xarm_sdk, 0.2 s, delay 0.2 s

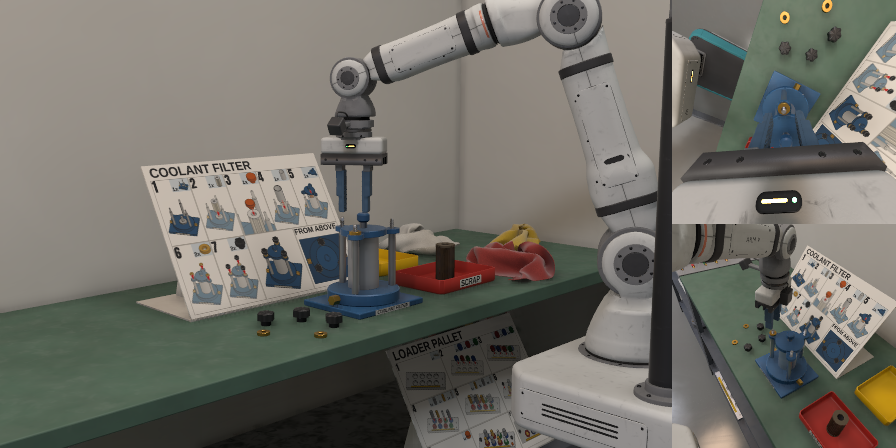R 472 236 197, 0 1 -100, 85 52 0, 32. Camera -603 1277 401, 72 -67 -16, -68 -73 -1
arm.set_servo_cartesian([472.1, 235.7, 196.5, 180.0, -0.3, 121.3])
arm.set_gripper_position(245)

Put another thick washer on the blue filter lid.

arm.set_servo_cartesian([437.4, 308.5, 201.5, 179.9, -0.5, 150.4])
